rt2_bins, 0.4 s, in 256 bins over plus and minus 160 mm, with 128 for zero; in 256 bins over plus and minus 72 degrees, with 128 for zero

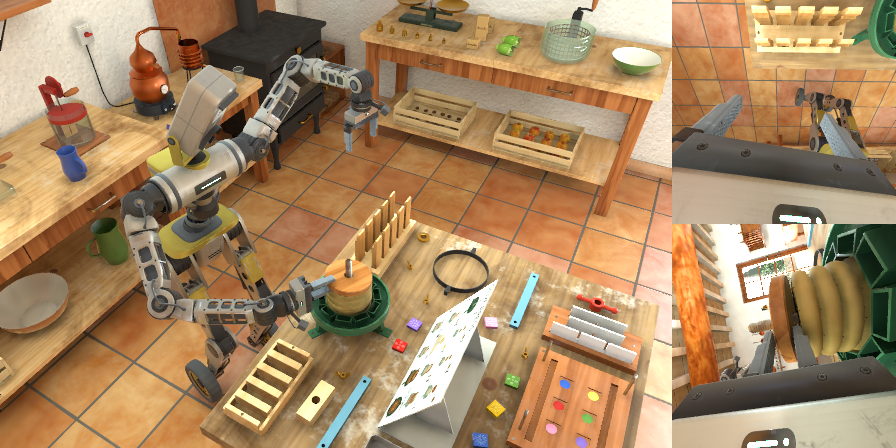R 574 47 196, 30 95 0, 0 0 -100, 26. L 341 451 393, 0 0 -100, 0 -100 0, 110. Base. Camera 1323 -679 1358, -52 53 -67, 73 68 -3

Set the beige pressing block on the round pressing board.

0 120 103 151 127 128 128 195 128 128 128 128 128 128 0 128 128 128
